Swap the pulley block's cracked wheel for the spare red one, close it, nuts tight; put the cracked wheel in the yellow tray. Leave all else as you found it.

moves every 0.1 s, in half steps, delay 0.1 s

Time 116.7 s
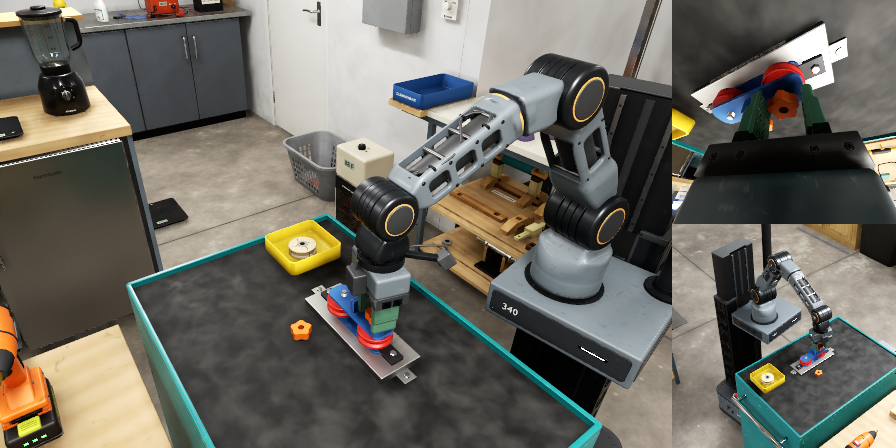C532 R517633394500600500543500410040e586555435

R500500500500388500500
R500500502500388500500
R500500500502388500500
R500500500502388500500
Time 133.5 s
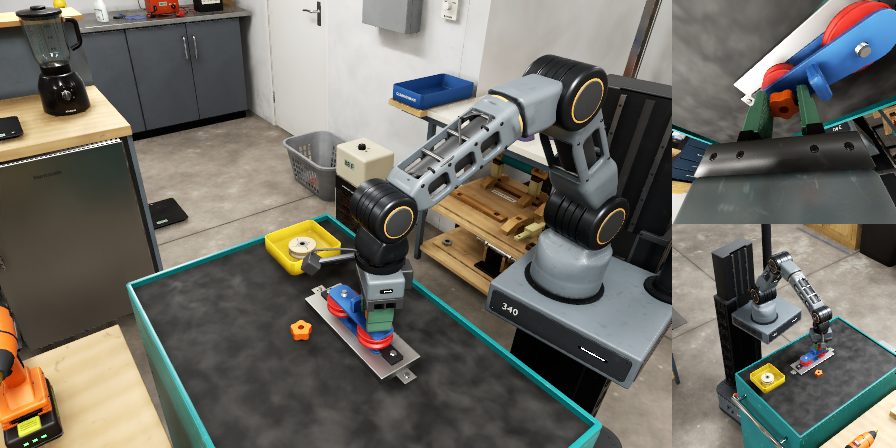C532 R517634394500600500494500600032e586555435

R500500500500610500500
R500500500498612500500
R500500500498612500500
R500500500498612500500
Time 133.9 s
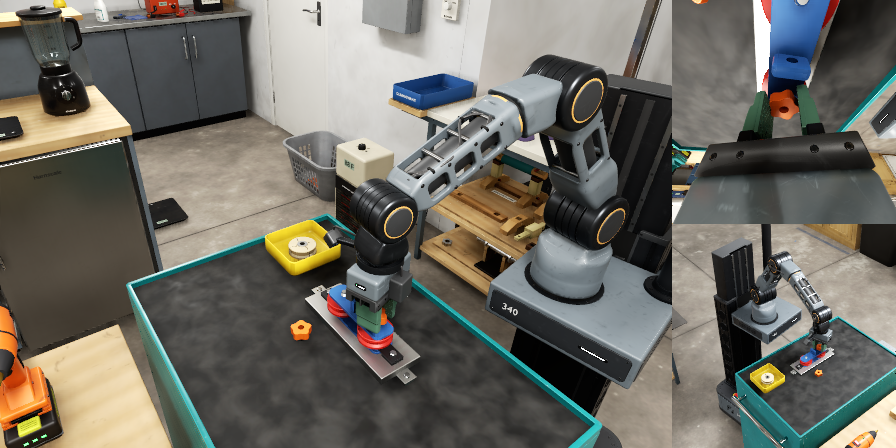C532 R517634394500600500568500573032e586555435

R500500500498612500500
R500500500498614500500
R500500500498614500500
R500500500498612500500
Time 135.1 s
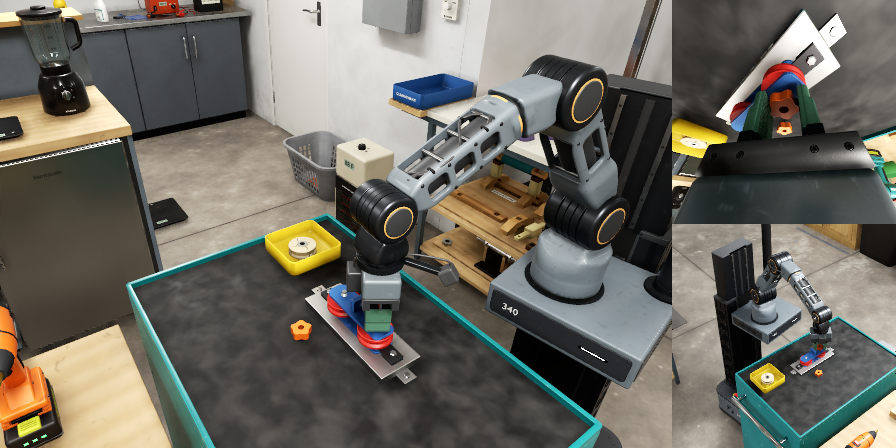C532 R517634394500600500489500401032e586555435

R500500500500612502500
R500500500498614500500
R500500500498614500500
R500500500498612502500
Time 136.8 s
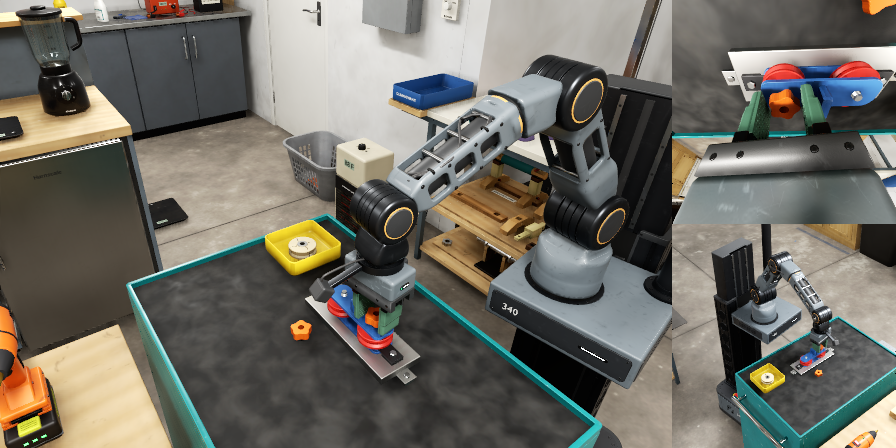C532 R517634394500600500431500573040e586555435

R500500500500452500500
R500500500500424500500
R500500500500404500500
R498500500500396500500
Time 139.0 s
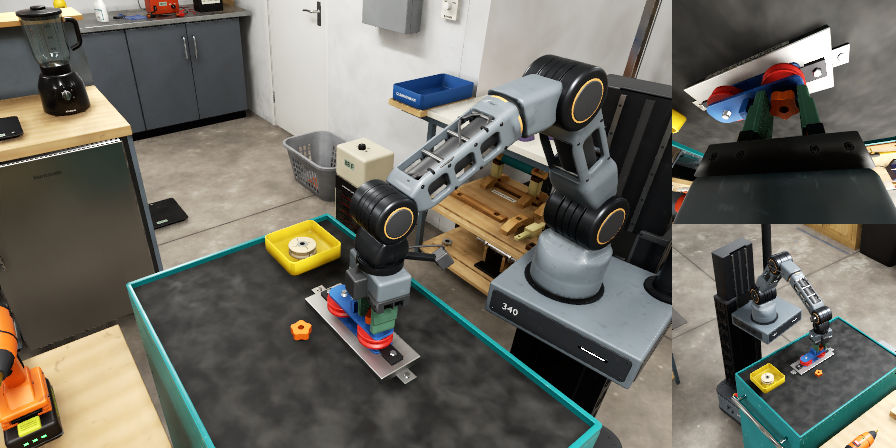C532 R517634394500600500540500408032e586555435

R500500500500542500500
R500500500500568500500
R500500500500586500500
R500500500498594500500
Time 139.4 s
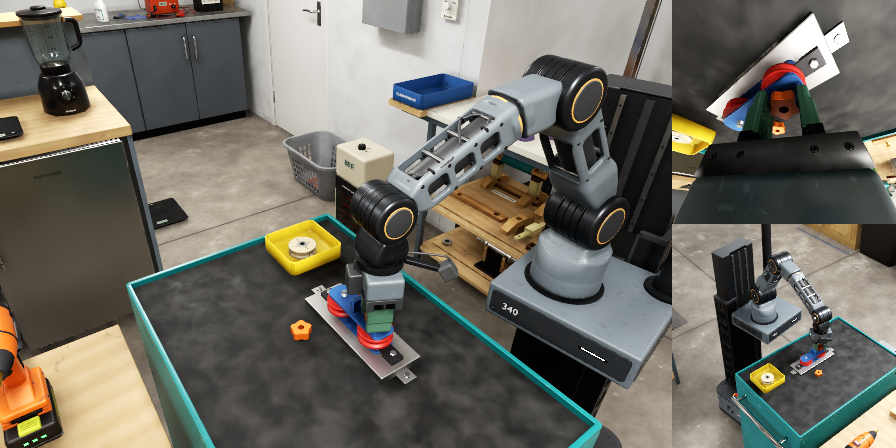C532 R517634394500600500504500400032e586555435

R500500500498596500500
R500500500500596500500
R500500500498596500500
R500500500498596500500
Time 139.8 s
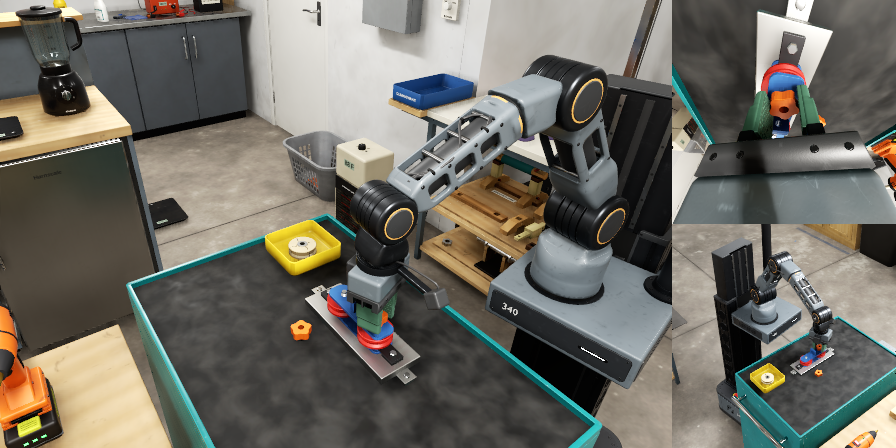C532 R517634394500600500438500422032e586555435

R500500500498596500500
R500500500498596500500
R500500500498594500500
R500500500498576500500
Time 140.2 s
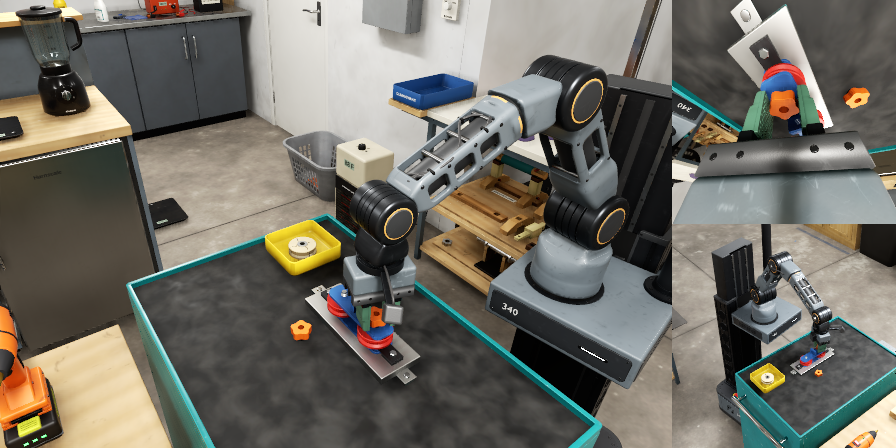C532 R517634394500600500402500481032e586555435

R498500500498558500500
R498500500500552502500
R498500500500552502500
R498500500500550500500
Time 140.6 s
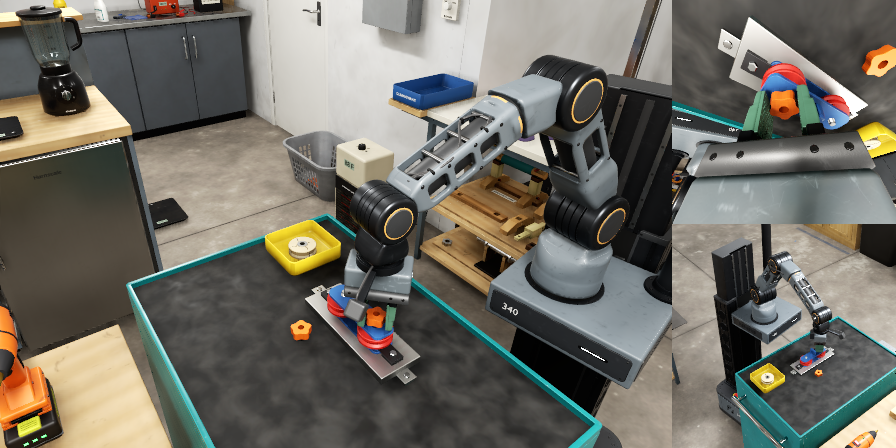C532 R517634394500600500403500525032e586555435

R498500500500544500500
R498500500500538502500
R500500500500532502500
R500500500500520500500
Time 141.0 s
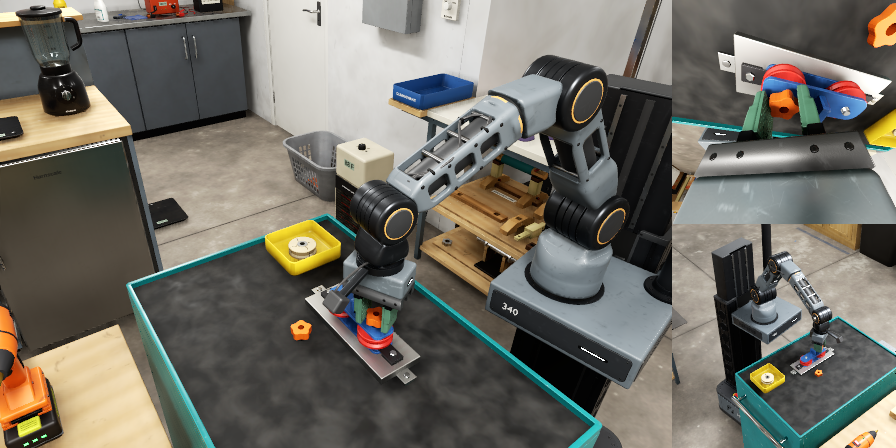C532 R517634394500600500414500552033e586555435

hold
R500500500500504500500
hold
R498500500500504500510
R498500500500502500508
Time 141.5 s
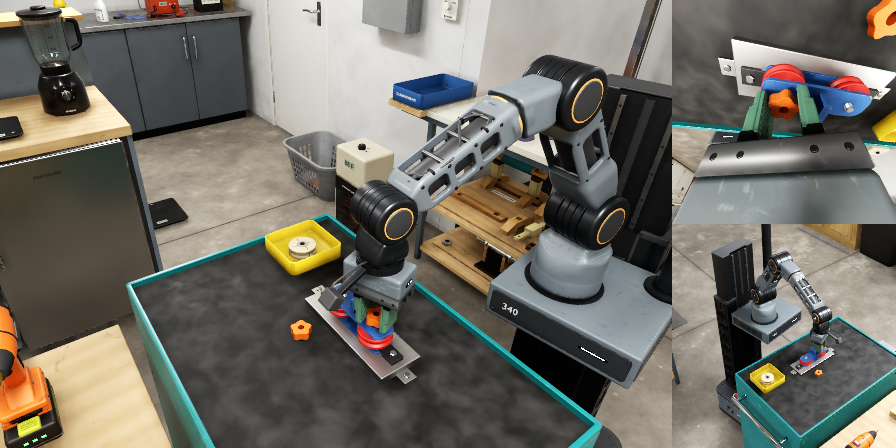C532 R517634394500600500417500556032e586555435

hold
R500500500
R502496500
R500480500
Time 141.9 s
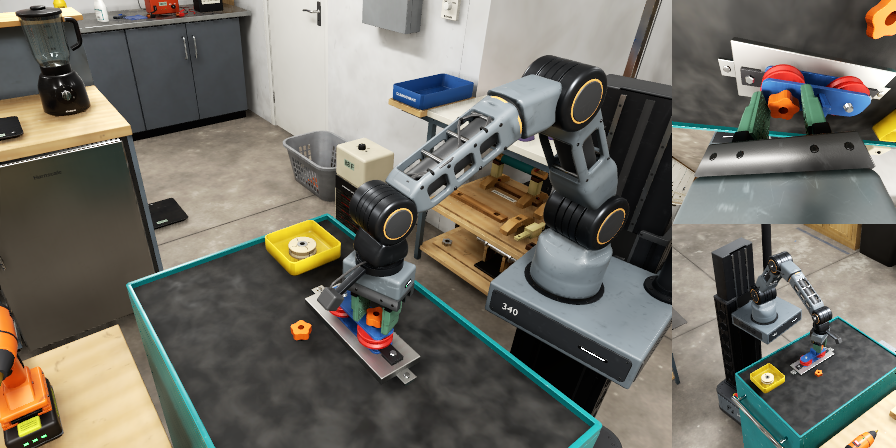C532 R517634394500600500418500557040e586555435

R498462500500496500508
R492446501500472500500
R484440505500442500500
R471446506500418500500
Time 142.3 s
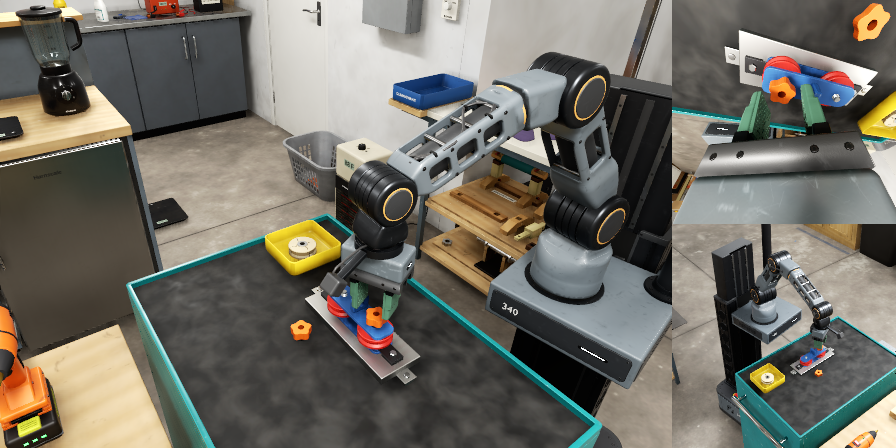C532 R516625394500600500410500545040e587554435

R463460507500404500500
R455476507500396500500
R451486508502394500500
R447496508502394500500
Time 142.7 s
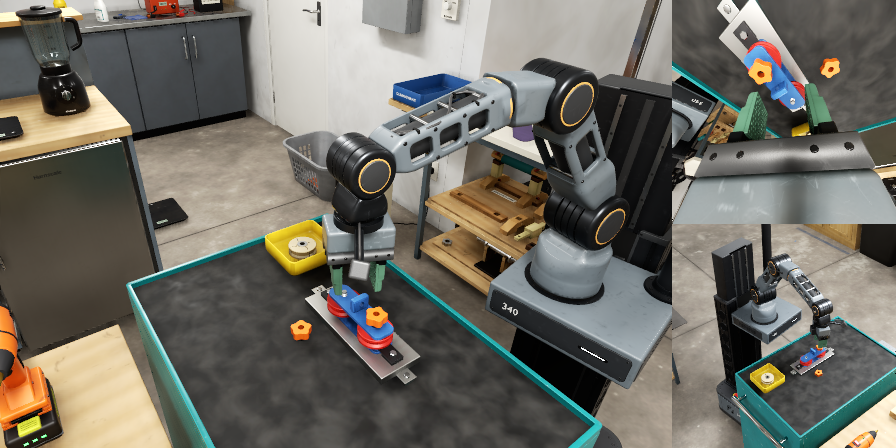C532 R508617396500600500403500475048e583556435

R447504508500394500500
R449514510500394500500
R453522508500396502500
R459530507500396502500
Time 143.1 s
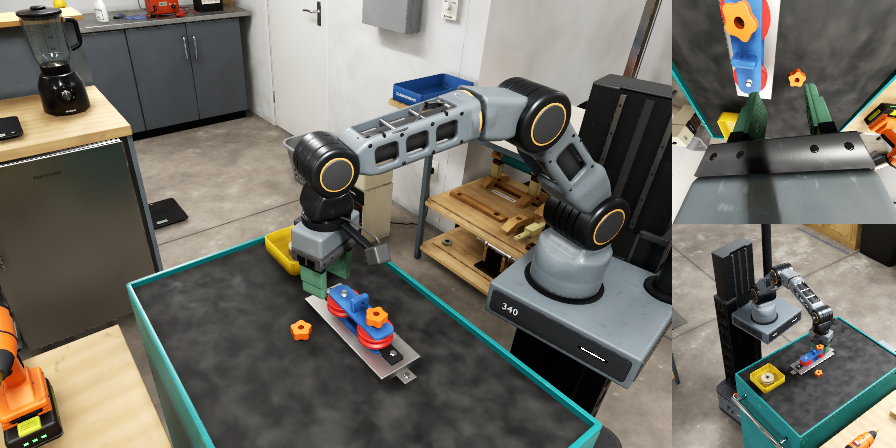C532 R497619398500600500449500414048e574563434

R463536505500394500500
R469544506502394500500
R476548504502396500500
R484546503500400500500
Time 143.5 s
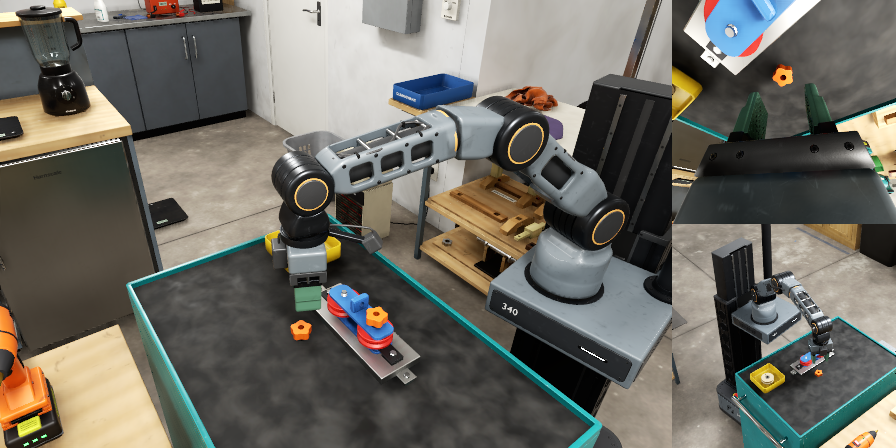C532 R489627399500600500525500403048e567570433

R488544501500408502500
R494536502500428502500
R498524500500452500500
R500510500500476500500
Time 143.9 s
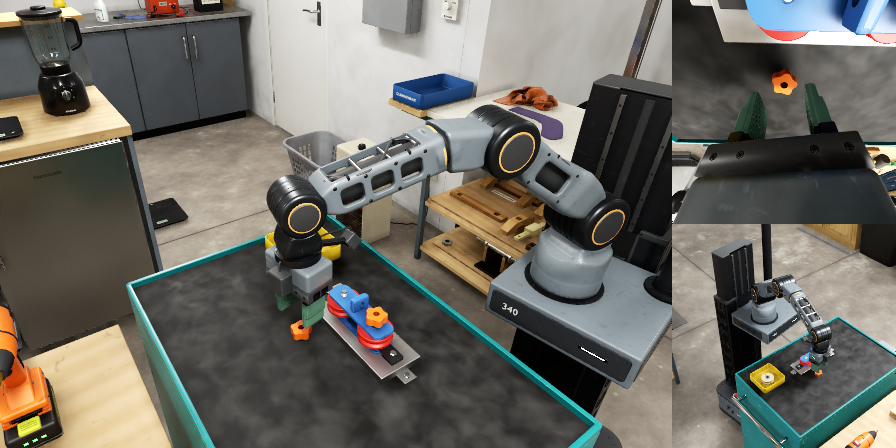C532 R487636400500600500575500434048e565574432

R500502500500492500500
hold
R500500500
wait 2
R500512500
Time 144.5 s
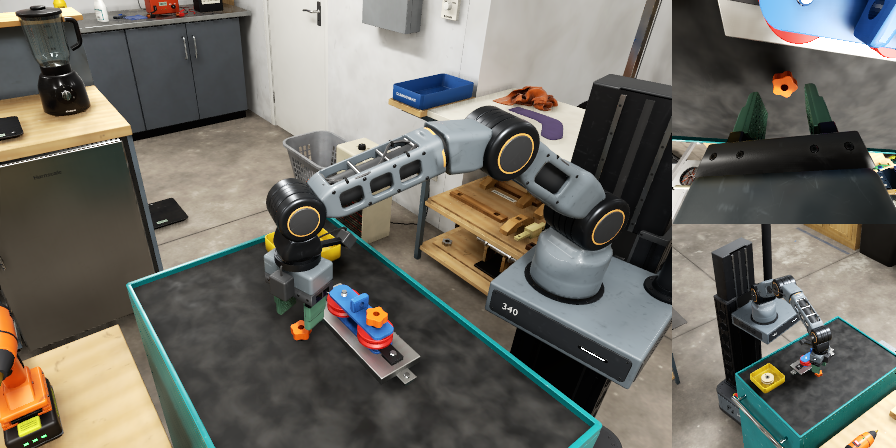C532 R487637400500600500580500440048e564574432

R500526500
R500536500
R500536500
R500532500
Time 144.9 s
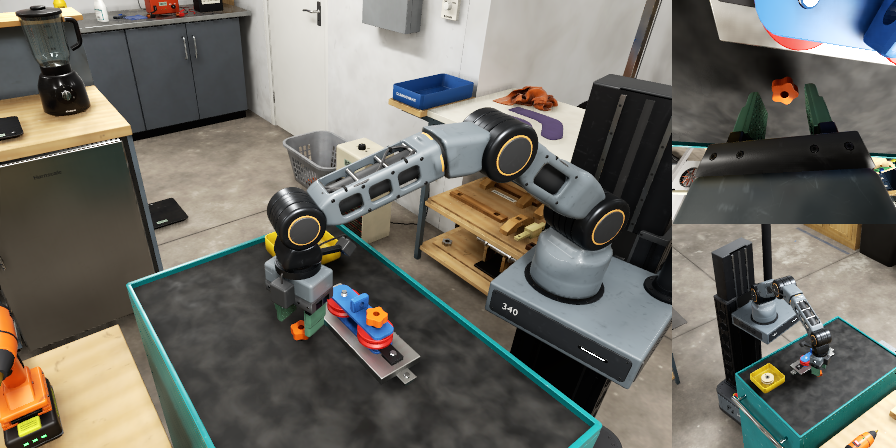C532 R487641400500600500580500439048e564575432

R500524500500500500460
R500514500500500500460
R500506500500500500460
hold
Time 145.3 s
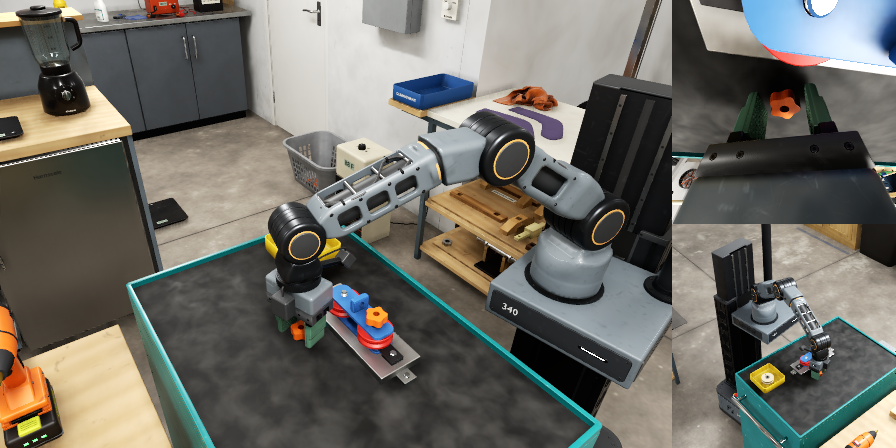C532 R487647400500600500580500439048e563576431

R500500500500500500460
R500498500500500500462
hold
hold
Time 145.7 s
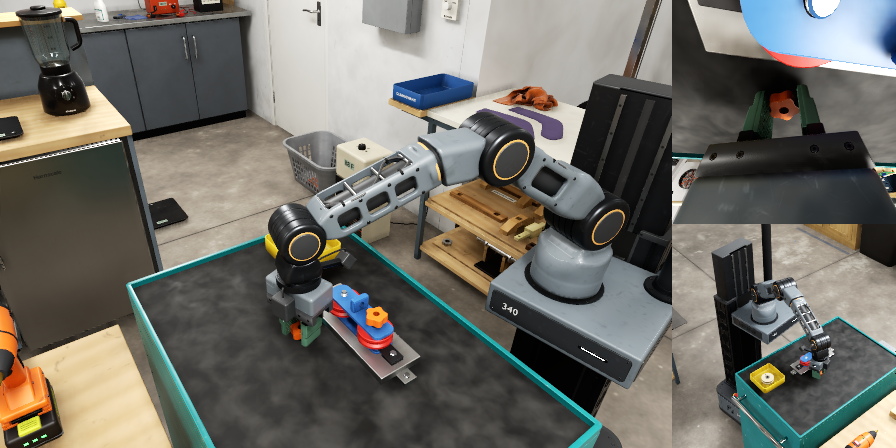C532 R487647400500600500580500439032e563576431

R500500500
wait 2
R500482500500494500500
R502462500500484500500
R506454504500454502500
R512458507500422500500
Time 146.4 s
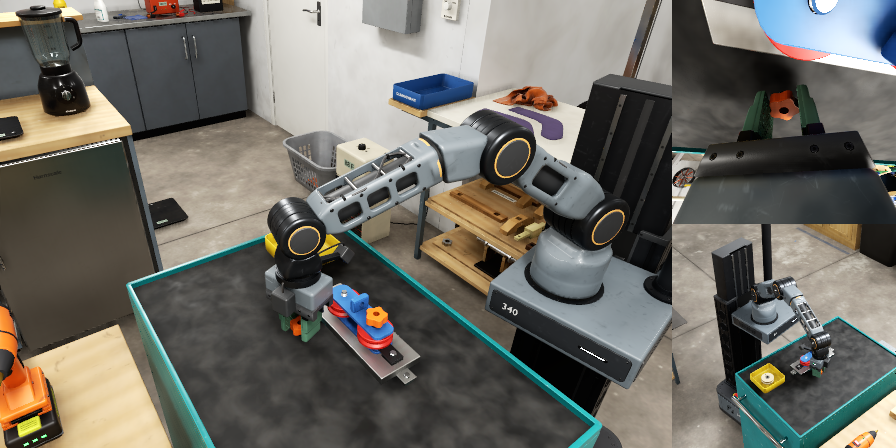C532 R487643400500600500583500444032e564575432

R515462511500404500500
R517464513502398500500
R523468516502396500500
R525472518500394500500
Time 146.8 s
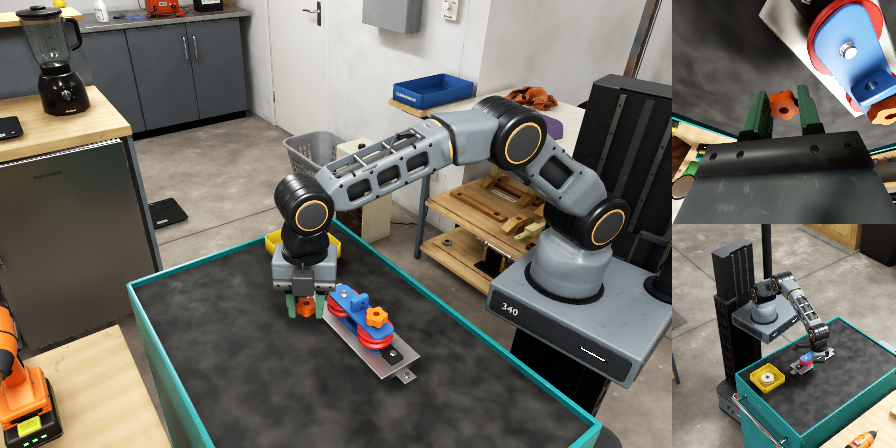C532 R490635402500600500600500506032e567570434

R527474520500394500500
R529478520502396500500
R533482521502396500500
R532488523500396500500
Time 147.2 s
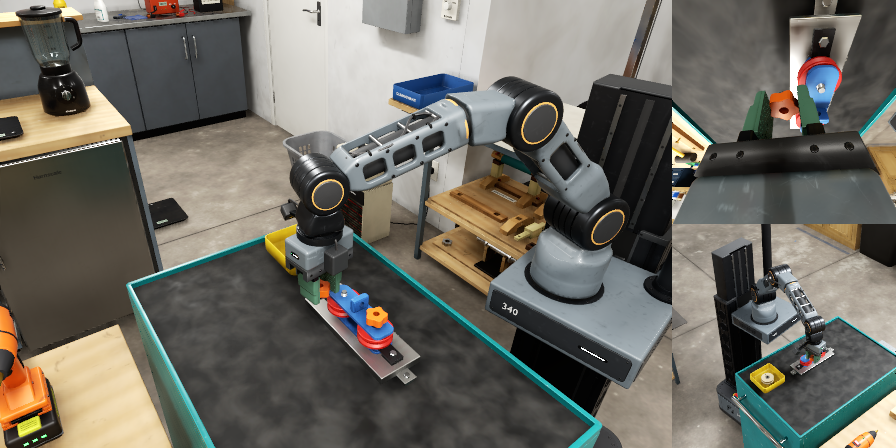C532 R496629406500600500567500574032e573563437

R530494524500402500500
R528500522502416500500
R523512516502442500500
R515520511500466498500
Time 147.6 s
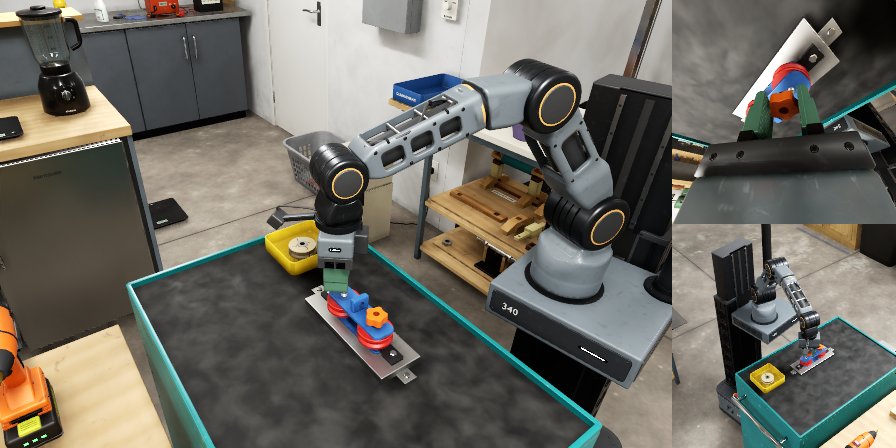C532 R502628410500600500502500600032e580557440

R506516504
R502506502500496500500
hold
hold
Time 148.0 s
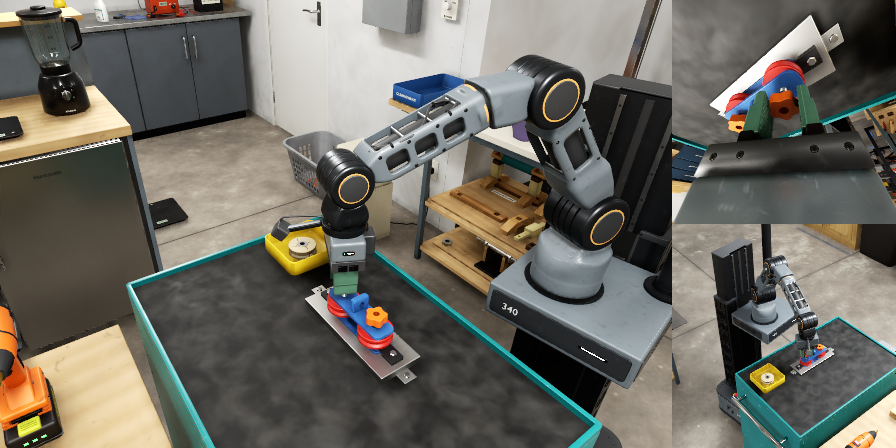C532 R505631412500600500487500599032e581556441

hold
R500504498
R500510498
R498514500
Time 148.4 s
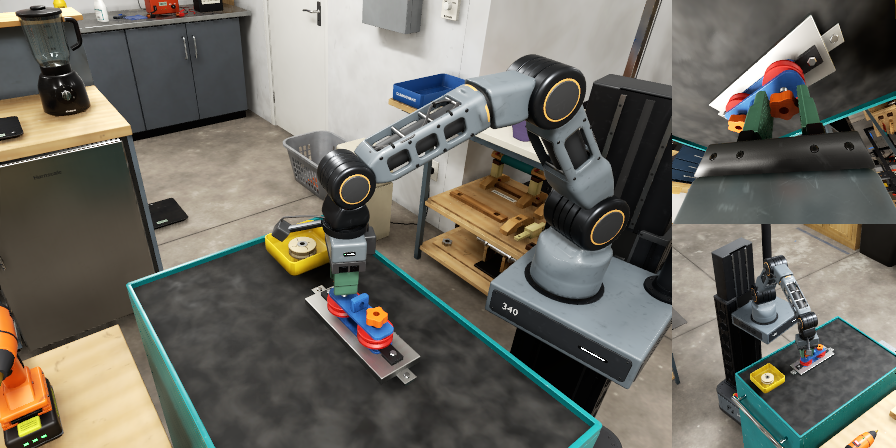C532 R505631412500600500487500599032e581556441

R498512500
R500506500
hold
hold
R502504500500524500500
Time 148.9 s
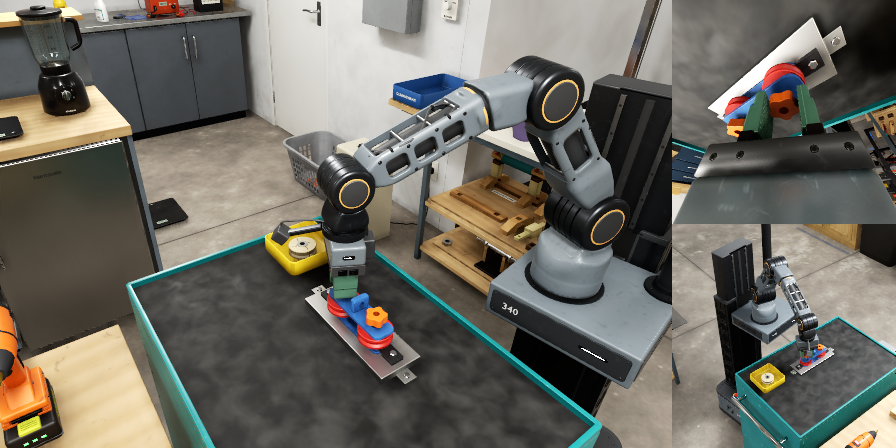C532 R504632412500600500487500599032e580557440

R502504500500550500500
R500504500500578500500
R498504502500600500500
R500502502498610500500
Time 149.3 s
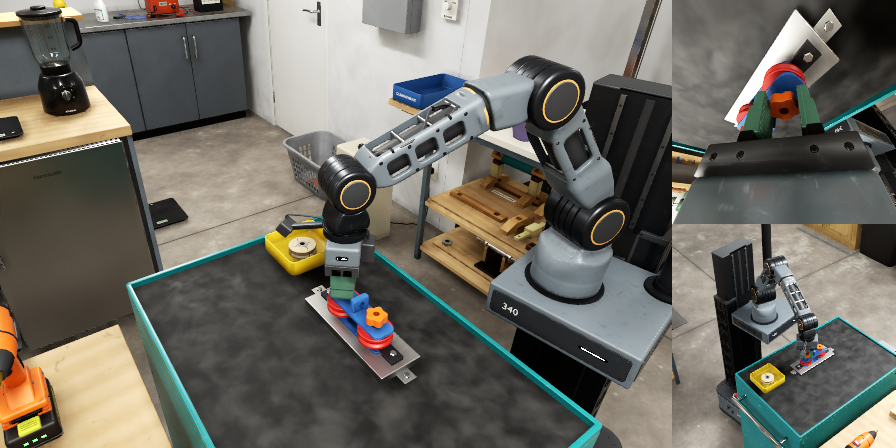C532 R505633412500600501520499598032e580557440

R500502502498614500500
R500502502498614500500
R500502500498614500500
R500502500498614500500
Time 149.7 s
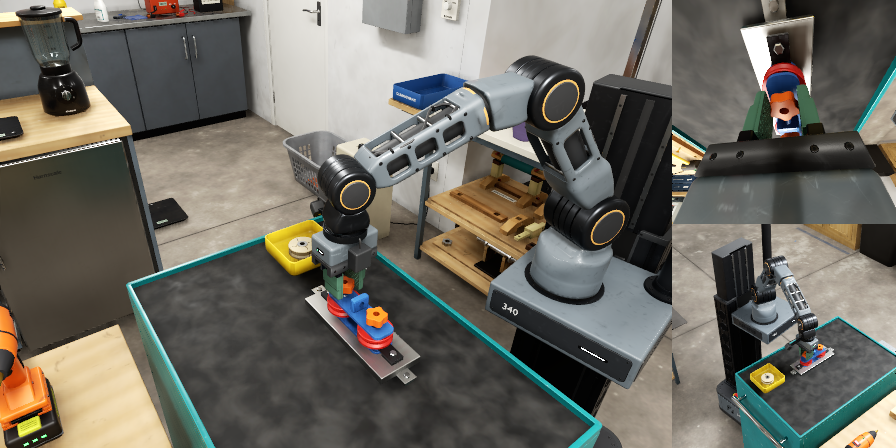C532 R505633412500600501585499552032e580557440

R500502500498612502500
R500502500498612502500
R500502500498614502500
R500502500498614502500
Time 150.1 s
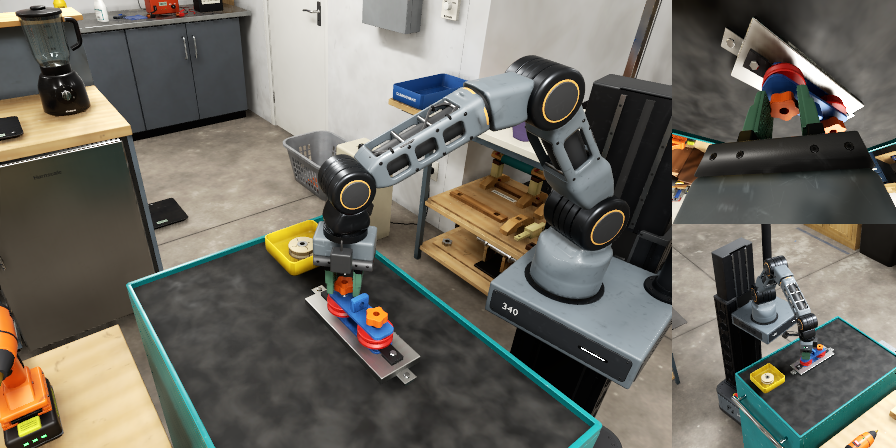C532 R505633412501600500596500472032e580557440

R500502500498614502500
R500502500498614500500
R500502498500614500500
R500502498500612500500
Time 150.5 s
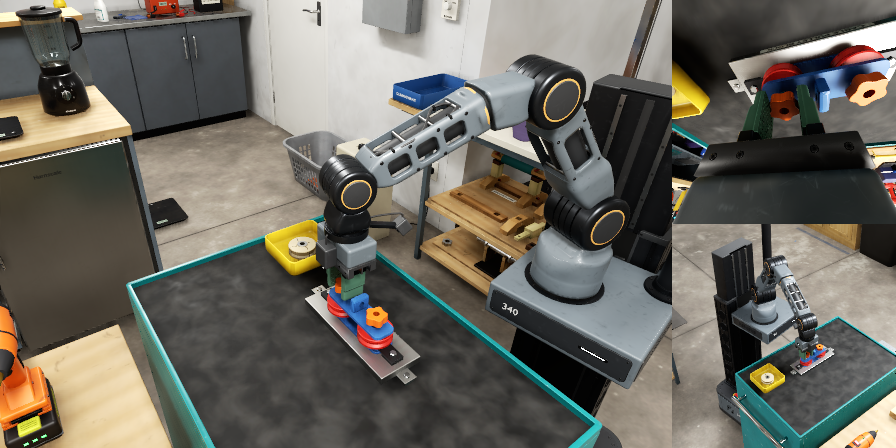C532 R505633412500600500544500410032e581556441

R500502498498612500500
R500502498498614500500
R498502498498614500500
R498502498498612500500
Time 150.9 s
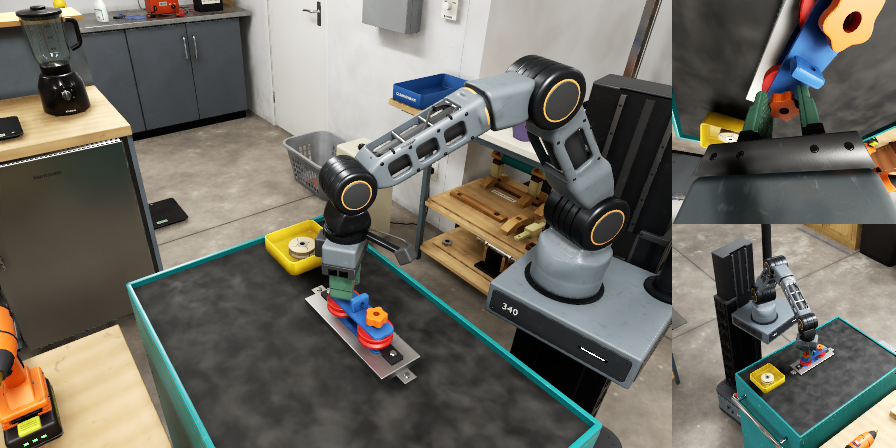C532 R505633412500600500462500407032e581556440

R498502498498612502500
R498502500498612502500
R498502500498612502500
R498502500498612502500
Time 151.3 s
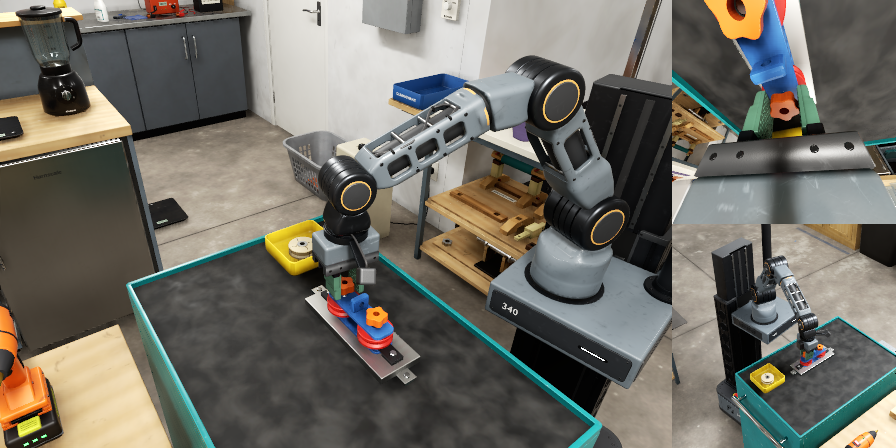C532 R505633412500600500406500465032e580557440

R498502500498612502500
R498502500498614502500
R498502500500610502500
R498502500500590500500
